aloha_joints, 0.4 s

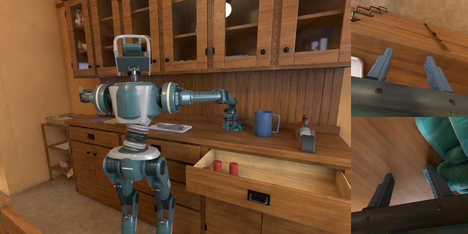R joints 89 63 -108 51 -76 79 -56, 476 -573 201, -5 6 -100, 67 -74 -7, 56. L joints 89 60 -85 117 91 -94 43, 403 246 297, 0 0 -100, 25 97 0, 56. Torso joints 438. Base. Camera -1034 -477 599, 96 21 -20, 21 -98 -3
[1.549, 1.043, -1.487, 2.041, 1.588, -1.634, 0.745, 0.51, 1.556, 1.104, -1.880, 0.892, -1.324, 1.376, -0.981, 0.51, 0.438, 0.000, 0.000, 0.000]

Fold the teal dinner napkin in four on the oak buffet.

[1.549, 1.042, -1.487, 2.041, 1.589, -1.635, 0.745, 0.51, 1.556, 1.118, -1.881, 0.921, -1.333, 1.365, -0.978, 0.51, 0.438, 0.000, 0.000, 0.000]
